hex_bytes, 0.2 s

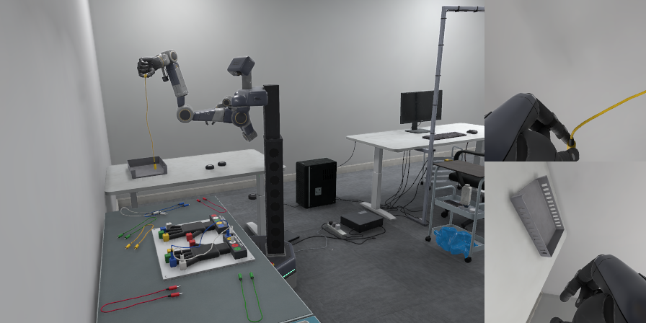R -257 377 2629, -19 76 62, -96 0 -29, 11, tips 15 28 124, 15 65 125, 6 44 74, -10 40 66, -21 39 59. L -446 4 1670, 19 34 -92, 98 0 20, 0, tips 17 -37 124, 15 -59 127, 7 -45 64, -10 -42 57, -22 -42 52. Base. Camera 1451, -1 25 97, 100 4 0

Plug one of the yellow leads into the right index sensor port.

800800800800800800E21800800800800800800800800800800800800800800800800800800800800800FFF800800800800800800800800800800800800800800800800800800
